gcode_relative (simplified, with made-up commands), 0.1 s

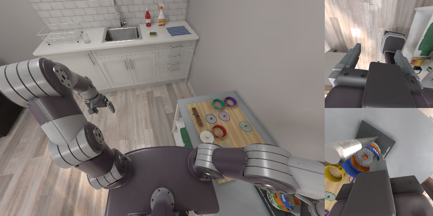R -147 -604 128, -14 -16 -98, -75 66 -1, 4. L 388 330 232, 0 0 -100, 0 -100 0, 94. Base. Camera 10 -5 802, 55 -3 -83, -6 -100 0

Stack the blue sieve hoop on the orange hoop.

T1 G91 G1 X0.0 Y0.0 Z-5.0 A0.0 B0.0 C0.0 S0.0
